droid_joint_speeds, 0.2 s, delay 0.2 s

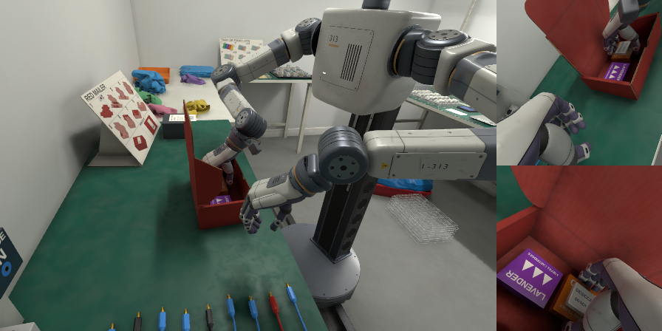R joints 59 22 -90 101 23 -87 96, 522 -32 27, 0 0 -100, 98 -21 0, 56, tips 16 12 124, 21 83 125, 4 83 125, -12 83 121, -27 81 109. L joints 69 66 -84 106 83 -43 -9, 528 246 121, 0 0 -100, -68 74 0, 20, tips 15 -30 124, 21 -65 126, 4 -64 125, -12 -65 121, -28 -67 109. Torso joints 730. Base. Camera 773 556 496, -45 -73 -52, -87 49 6

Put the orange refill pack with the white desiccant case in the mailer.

[0.00, 0.00, 0.00, -0.01, 0.00, 0.00, 0.00, 0.57, -0.003, -0.014, 0.005, -0.002, 0.008, 0.003, 0.000, 0.000, 0.000, 0.000, 0.000, 0.000, 0.000, 0.000, 0.000, 0.00, 0.00, 0.00, -0.01, 0.00, 0.00, 0.00, 0.79, 0.000, 0.000, 0.000, 0.000, 0.000, 0.000, 0.000, 0.000, 0.000, 0.000, 0.000, 0.000, 0.000, 0.000, 0.000, 0.000, 0.000, 0.000, 0.00]
